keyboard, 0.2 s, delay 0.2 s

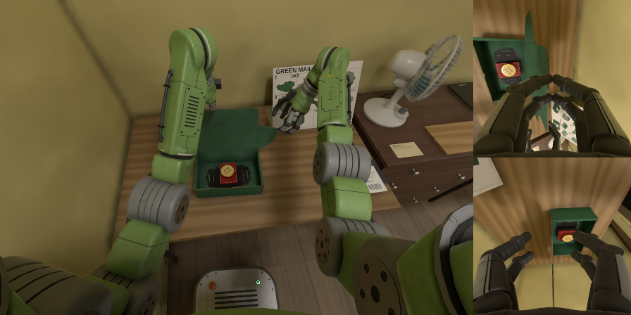R 162 569 523, -42 91 -5, 6 -3 -100, 65, tips 19 -40 147, 18 40 146, -18 40 146, -18 -41 147. L -92 456 501, -3 91 42, -6 -42 90, 0, tips 18 7 146, 18 -7 146, -18 -6 146, -18 7 146. Base. Camera 817, 0 84 55, 100 0 0

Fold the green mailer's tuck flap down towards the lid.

R> x20 thumb 0 9 0 index 0 -9 0 middle 0 -9 0 ring 0 9 0 L> d1 f1 w2
